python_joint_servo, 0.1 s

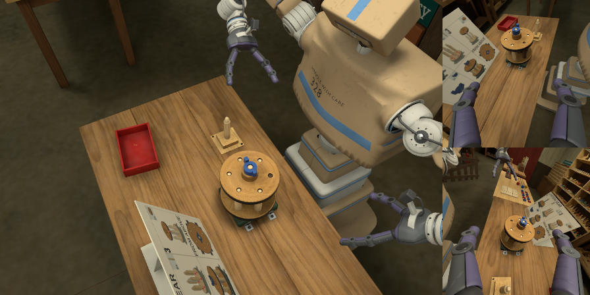R joints 156 58 -130 132 -7 22 -172, 337 -82 331, 21 90 -39, 95 -9 31, 126, tips 0 -74 146, 0 74 147. L joints 42 106 -4 112 -67 56 156, 319 371 281, 34 -68 -65, -92 -39 -8, 126, tips 0 75 146, 0 -74 147. Torso joints 384. Base. Camera 744 541 1044, -26 -52 -81, -89 46 -2
right.servo_j([2.727, 1.014, -2.264, 2.304, -0.118, 0.377, -3.007])
right.gripper.move(0.126)
right.move_thumb(0.000, -0.074, 0.146)
right.move_index(0.000, 0.074, 0.147)
left.servo_j([0.729, 1.851, -0.070, 1.947, -1.163, 0.973, 2.729])
left.gripper.move(0.126)
left.move_thumb(0.000, 0.075, 0.146)
left.move_index(0.000, -0.074, 0.147)
torso.move(0.384)
base.move(0.000, 0.000, 0.000)

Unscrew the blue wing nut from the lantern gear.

right.servo_j([2.731, 1.019, -2.265, 2.308, -0.120, 0.378, -3.007])
left.servo_j([0.741, 1.849, -0.074, 1.952, -1.166, 0.972, 2.733])
base.move(0.013, 0.009, -0.016)
